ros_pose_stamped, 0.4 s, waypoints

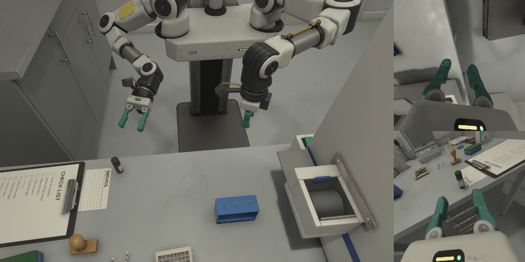R 436 -323 75, 91 -34 -25, -35 -94 0, 46. L 486 18 127, 0 0 -100, -89 45 0, 31. Camera 941 -167 666, -61 5 -79, 9 100 -1
right_pose: {position: {x: 0.4358, y: -0.3234, z: 0.0752}, orientation: {x: 0.778, y: -0.144, z: 0.602, w: 0.109}}
right_gripper: {position: 0.0457}
left_pose: {position: {x: 0.4856, y: 0.0181, z: 0.1268}, orientation: {x: -0.524, y: 0.852, z: 0.001, w: 0.001}}
left_gripper: {position: 0.0308}

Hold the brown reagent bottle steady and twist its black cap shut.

finished: true
